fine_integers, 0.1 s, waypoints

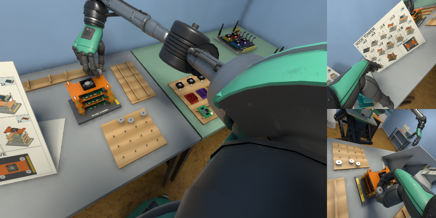R 567 -241 120, -2 2 -100, -48 88 3, 19, tips 15 30 124, 23 64 125, 7 64 125, -10 40 66, -22 39 59. L 383 372 213, 0 0 -100, -88 48 0, 96, tips 15 12 123, 21 -106 124, 4 -106 125, -13 -107 122, -28 -104 102. Base. Head -46 46. Camera 112 -58 483, 38 -50 -78, -71 -70 10
56657,-24057,12042,7726,-30355,-421,1934,1465,2962,12419,2345,6429,12493,653,6362,12493,-1009,4043,6602,-2172,3923,5934,38320,37163,21315,16076,-26964,-38,9600,1513,1200,12309,2106,-10567,12423,400,-10621,12530,-1250,-10690,12154,-2811,-10440,10220,0,0,0,-7992,8038

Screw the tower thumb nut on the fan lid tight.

56698,-24098,12056,5177,-30959,-316,1743,1514,3264,12369,2346,6422,12493,654,6252,12494,-1011,4047,6593,-2149,3925,5936,38373,37132,21357,16119,-27026,-18,9600,1513,1200,12309,2106,-10567,12423,401,-10621,12530,-1250,-10690,12154,-2811,-10440,10220,3,-3,-11,-7960,8031
